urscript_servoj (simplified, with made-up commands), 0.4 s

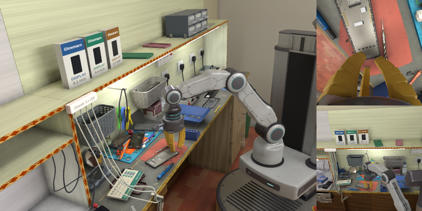R joints 21 30 72 78 151, 497 -166 19, 1 0 -100, 14 -99 0, 26. Torso joints 80. Camera 1126 675 682, -51 -76 -40, -81 58 -8
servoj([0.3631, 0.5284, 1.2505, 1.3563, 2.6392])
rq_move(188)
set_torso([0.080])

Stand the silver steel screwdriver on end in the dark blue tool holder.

servoj([0.4021, 0.5627, 1.2084, 1.3696, 2.6012])
rq_move(192)
